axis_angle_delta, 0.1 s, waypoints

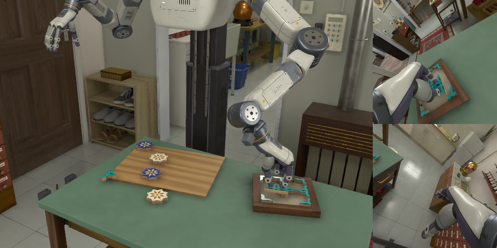R 318 -396 329, 0 0 -100, 100 0 0, 96, tips 15 -12 123, 21 106 124, 4 106 125, -13 107 122, -28 104 102. L 414 525 63, 0 0 -100, 36 -93 0, 5, tips 15 -33 124, 15 -61 125, 7 -45 63, -10 -43 55, -22 -42 51. Base. Camera 1331 804 631, -78 -49 -39, -54 84 1

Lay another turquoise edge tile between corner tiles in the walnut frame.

right position: 0.0 0.0 0.0
left position: 0.0 3.0 -1.0; rotation: 0.00 0.00 1.00 5.6; gripper: 0.0; thumb: 0.2 -1.5 -0.5; index: 0.2 1.4 -0.5; middle: 0.0 0.0 0.0; ring: 0.0 0.1 0.0; little: 0.0 0.0 0.1
base: 0.0 0.0 -0.1
